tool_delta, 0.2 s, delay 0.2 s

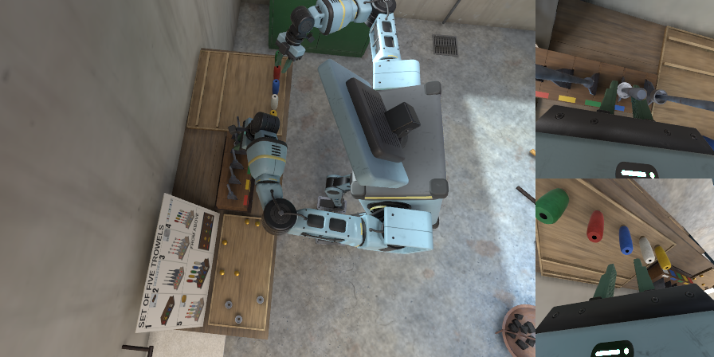R 79 1104 840, -32 91 -27, 64 0 -77, 32. L -89 1112 498, -50 87 6, 10 -1 99, 25. Base. Camera 1282, 2 95 31, 100 -2 0

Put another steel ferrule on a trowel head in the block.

R500500500 L499499501500500500517 B500500500
